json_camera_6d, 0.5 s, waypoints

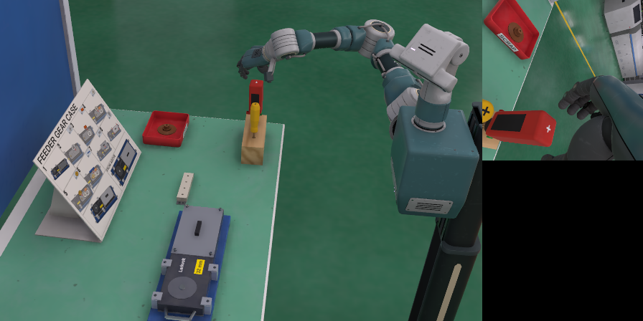R 50 -263 1978, 15 41 90, -93 -24 26, 62, tips 15 8 125, 21 85 125, 4 85 125, -12 86 122, -28 88 109. Base. Camera 1236, 3 -80 -60
{"arm": {"position": [0.050, -0.263, 1.978], "rotation": [-0.326, 0.879, -0.349, -0.934, -0.242, 0.263], "gripper": 0.062, "thumb": [0.015, 0.008, 0.125], "index": [0.021, 0.085, 0.125], "middle": [0.004, 0.085, 0.125], "ring": [-0.012, 0.086, 0.122], "little": [-0.028, 0.088, 0.109]}, "base": [0.000, 0.000, 0.000]}

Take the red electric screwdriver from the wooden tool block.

{"arm": {"position": [0.043, -0.244, 1.989], "rotation": [-0.276, 0.894, -0.352, -0.949, -0.197, 0.246], "gripper": 0.062, "thumb": [0.015, 0.008, 0.124], "index": [0.021, 0.085, 0.125], "middle": [0.004, 0.085, 0.125], "ring": [-0.012, 0.086, 0.122], "little": [-0.028, 0.088, 0.109]}, "base": [0.000, 0.000, 0.000]}
